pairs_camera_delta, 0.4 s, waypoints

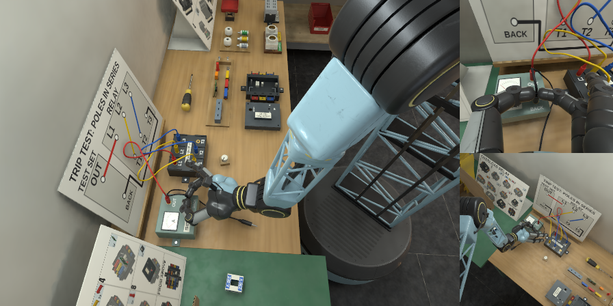R -127 130 841, -85 9 52, 24 -82 53, 3, tips 0 -14 157, 30 101 174, 0 12 159, -30 97 175. Camera 872, 1 -53 -85

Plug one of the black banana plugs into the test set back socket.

position x=+0 y=+1 z=+2 rotation rx=+0.0 ry=+0.1 rz=+0.0 grip=+15 thumb thumb_x=+0 thumb_y=-9 thumb_z=+1 index index_x=+0 index_y=+18 index_z=-12 middle middle_x=+0 middle_y=+9 middle_z=+1 ring ring_x=+0 ring_y=+22 ring_z=-13
